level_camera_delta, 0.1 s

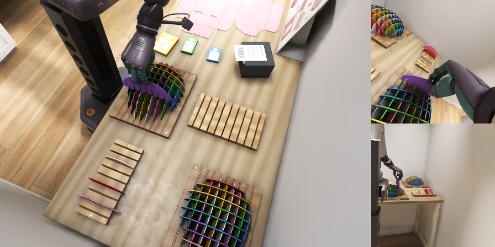R -109 588 435, -7 99 -12, -38 -14 -91, 0, tips 14 40 123, 24 52 125, 6 53 124, -10 43 56, -22 42 51. Base. Camera 754, 2 90 44, 100 -3 0

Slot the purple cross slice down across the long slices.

R499526500500500500500t501512495i499494498m500495498r500500500l500500500 B500500500
